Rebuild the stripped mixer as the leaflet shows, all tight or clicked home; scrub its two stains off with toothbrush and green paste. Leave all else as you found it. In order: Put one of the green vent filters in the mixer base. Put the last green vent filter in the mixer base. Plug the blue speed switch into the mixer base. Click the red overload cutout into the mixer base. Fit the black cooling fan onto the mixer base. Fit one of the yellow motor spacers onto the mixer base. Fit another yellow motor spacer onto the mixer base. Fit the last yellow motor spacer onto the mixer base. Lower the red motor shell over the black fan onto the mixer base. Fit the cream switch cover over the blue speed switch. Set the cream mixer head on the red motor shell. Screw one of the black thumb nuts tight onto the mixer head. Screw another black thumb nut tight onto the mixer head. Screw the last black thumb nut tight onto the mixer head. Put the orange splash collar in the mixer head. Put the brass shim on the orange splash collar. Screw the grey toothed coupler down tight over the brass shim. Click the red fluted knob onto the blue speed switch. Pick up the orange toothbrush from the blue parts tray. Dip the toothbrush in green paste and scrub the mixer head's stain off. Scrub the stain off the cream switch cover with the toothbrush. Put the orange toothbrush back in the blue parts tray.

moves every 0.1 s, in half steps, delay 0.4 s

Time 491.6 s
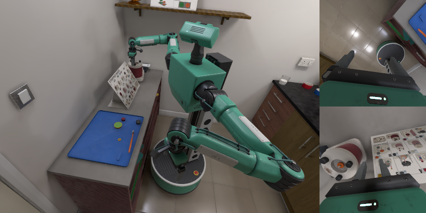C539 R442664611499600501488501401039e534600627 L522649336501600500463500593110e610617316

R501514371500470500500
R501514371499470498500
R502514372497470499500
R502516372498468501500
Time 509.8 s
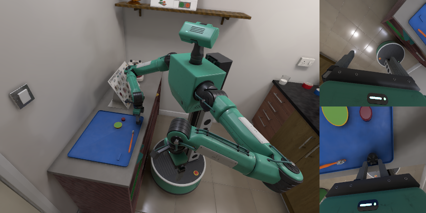C539 R470712468500600501515499599032e447656558 L522649336501600500463500593110e609618316

hold
R499508503
R499530503498500501500
R501540502
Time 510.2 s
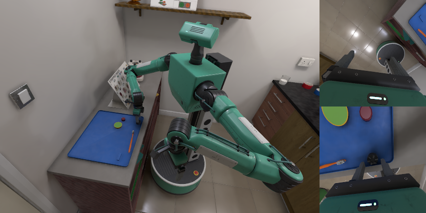C539 R470712468500600501515499599049e447656558 L522649336501600500463500593110e609618316

R501532502
R501518502
R501508502
hold
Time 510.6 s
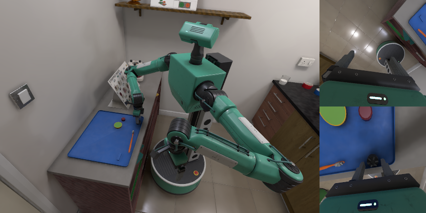C539 R470717468500600500515500599049e448657559 L522649336501600500463500593110e609618316

hold
R501498502500500500460
R501498502500500500460
R499498503500500500463
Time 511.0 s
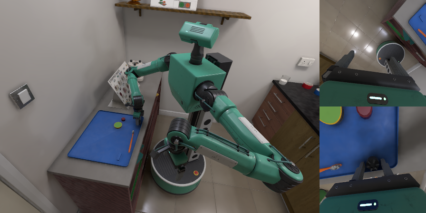C539 R470721468500600500515500599049e449659559 L522649336501600500463500593110e609618316

hold
hold
hold
R501496502
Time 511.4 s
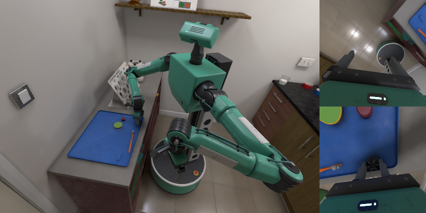C539 R470721468500600500515500599037e449659559 L522649336501600500463500593110e609618316

R501472504
R497442509
R489414522500502500500
R483400539500504500500
R474396554500506500500
R469402568500508500500
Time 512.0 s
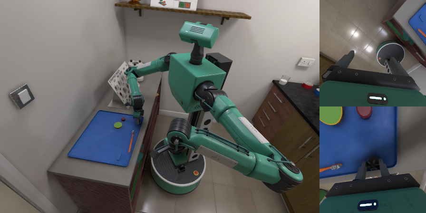C539 R470718468500600500515500599037e448658559 L522649336501600500463500593110e609618316

R464410578502508499500
R462420587503508501500
R460428593501510502500
R460432598500512500500
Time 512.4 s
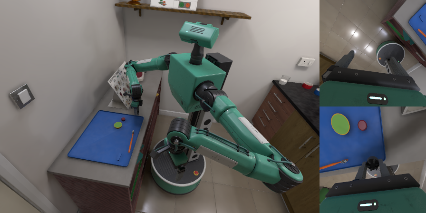C539 R466698476500600500518500598037e446647567 L522649336501600500463500593110e609618316

R463438601500512500500e568438589
R462444604501510502500e577442588
R463448608502512499500
R466452609502512499500
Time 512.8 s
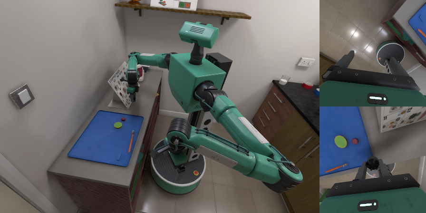C539 R457680494499600500525500597037e454633587 L522649336501600500463500593110e609618316

R468456612501512502500
R471460613501512502500
R475464615500512500500
R476466616502512499500
